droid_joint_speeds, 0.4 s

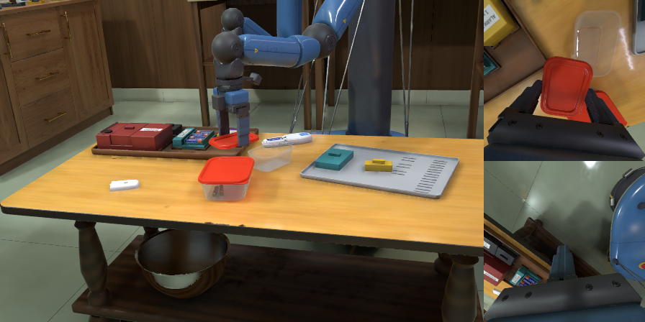R joints -12 -5 129 0 -112 -78, 409 -146 106, 21 4 -98, -98 0 -21, 0. L joints 7 39 63 0 -102 -7, 652 283 90, 0 0 -100, 1 100 0, 83. Torso joints 327. Base. Camera 1300 1369 505, -49 -80 -36, -84 54 -6

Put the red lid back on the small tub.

[0.01, 0.00, 0.00, 0.01, 0.00, 0.00, 1.00, 0.00, 0.00, -0.01, 0.00, 0.00, 0.00, 0.22, 0.000, -0.115, 0.144, -0.134]
